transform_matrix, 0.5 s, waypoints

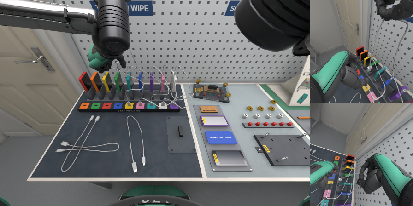R 544 138 423, 1 1 -100, 35 94 1, 0, tips 18 40 107, 19 53 108, 7 44 63, -10 43 56, -22 42 51. L 490 139 283, 55 -14 -83, -26 -96 -1, 26, tips 15 -19 124, 15 -75 125, 7 -44 74, -10 -40 66, -21 -39 59. Base. Head 0 43. Camera 118 0 489, 67 0 -74, 0 -100 0
right matrix: -0.938 0.346 0.006 0.544 0.347 0.938 0.010 0.138 -0.002 0.012 -1.000 0.423; gripper: 0.000; thumb: 0.018 0.040 0.107; index: 0.019 0.053 0.108; middle: 0.007 0.044 0.063; ring: -0.010 0.043 0.056; little: -0.022 0.042 0.051
left matrix: 0.795 -0.262 0.547 0.490 -0.225 -0.965 -0.136 0.139 0.563 -0.015 -0.826 0.283; gripper: 0.026; thumb: 0.015 -0.019 0.124; index: 0.015 -0.075 0.125; middle: 0.007 -0.044 0.074; ring: -0.010 -0.040 0.066; little: -0.021 -0.039 0.059
base: 0.000 0.000 0.000
head: -0.001 0.756

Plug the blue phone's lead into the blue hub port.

right matrix: -0.938 0.346 0.005 0.544 0.346 0.938 0.011 0.137 -0.001 0.012 -1.000 0.424; thumb: 0.018 0.047 0.103; index: 0.020 0.046 0.104; middle: 0.007 0.045 0.064; ring: -0.010 0.043 0.057; little: -0.021 0.042 0.051
left matrix: 0.793 -0.259 0.551 0.520 -0.225 -0.966 -0.130 0.140 0.566 -0.021 -0.824 0.283; gripper: 0.011; thumb: 0.015 -0.027 0.124; index: 0.016 -0.066 0.125; ring: -0.010 -0.040 0.065
base: 0.000 0.001 0.000
head: 0.010 0.745
